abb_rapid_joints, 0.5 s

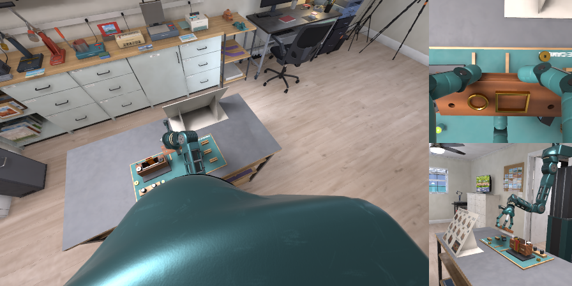R joints 5 8 106 42 -76 106, 541 42 165, 43 4 -90, -38 -90 -21, 60, tips 0 -33 151, 27 16 150, -44 25 153. Torso joints 841. Base. Camera 92 -24 858, 46 -18 -87, -35 -94 0
MoveAbsJ [5.1,8.4,105.9,42.5,-76.2,106.0], vmax, fine, tool0;
g_MoveTo 60.3;
Set_thumb [0.0,-33.3,150.5];
Set_index [27.1,15.6,150.0];
Set_middle [-44.0,25.4,152.5];
Set_torso [840.6];
Set_base [0.0,0.0,0.0];

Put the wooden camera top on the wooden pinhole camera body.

MoveAbsJ [-10.7,11.9,106.2,35.4,-73.6,122.9], vmax, fine, tool0;
g_MoveTo 45.2;
Set_thumb [0.0,-26.1,148.4];
Set_index [18.0,10.5,146.3];
Set_middle [-20.0,11.3,146.8];
